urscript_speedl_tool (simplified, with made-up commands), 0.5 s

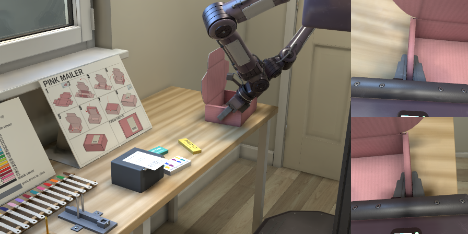R 271 687 1968, -57 78 26, 42 0 91, 9. L 184 681 1777, -59 76 27, 42 0 91, 9. Base. Camera 713, 0 36 93, 100 -1 0

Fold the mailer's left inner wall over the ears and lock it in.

right: speedl(in_tool([0.000, 0.000, 0.000, 0.00, 0.00, 0.00]), a=5)
right: rq_move(255)
left: speedl(in_tool([-0.013, 0.000, 0.017, 0.00, -0.01, -0.01]), a=5)
left: rq_move(239)
set_base([0.000, 0.000, 0.000])
